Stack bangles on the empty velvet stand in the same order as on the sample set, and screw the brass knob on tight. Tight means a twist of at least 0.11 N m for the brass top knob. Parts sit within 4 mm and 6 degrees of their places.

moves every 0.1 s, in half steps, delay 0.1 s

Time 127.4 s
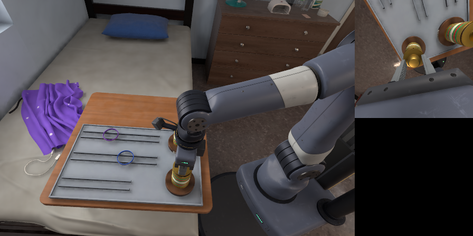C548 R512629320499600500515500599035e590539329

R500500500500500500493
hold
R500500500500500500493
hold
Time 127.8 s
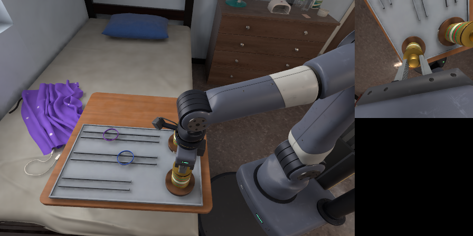C548 R512629320499600500515500599031e590539329

R500500500500500500493
R500500500500508500500
R500500500500546500500
R500500500500588500500
R500500500499606502500
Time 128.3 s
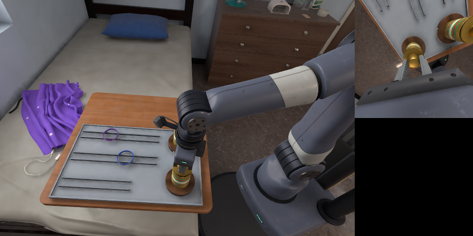C548 R512629320500600501538500593031e590539329

R500500500499610502500
R500500500499610502500
R500500500499610502500
R502500501499610502500
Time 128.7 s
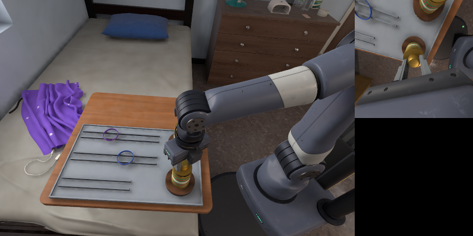C548 R512629320500600501594500535031e590539329

R502500501499610502500
R502500501500610503500
R502500501500612503500
R502500501499612502500
